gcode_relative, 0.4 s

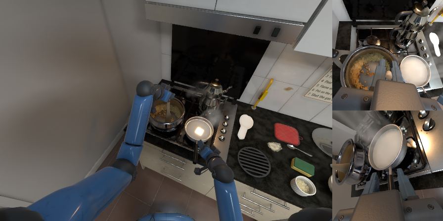R 463 -197 201, 82 8 -57, -32 -76 -56, 42. L 672 -24 366, 57 -47 -67, -64 -77 0, 14. Base. Head 0 50. Camera 107 0 911, 64 0 -77, 0 -100 0

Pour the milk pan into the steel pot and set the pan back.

T2 G91 G1 X24.2 Y-43.3 Z0.0 A0.0 B0.0 C0.0 S0.2
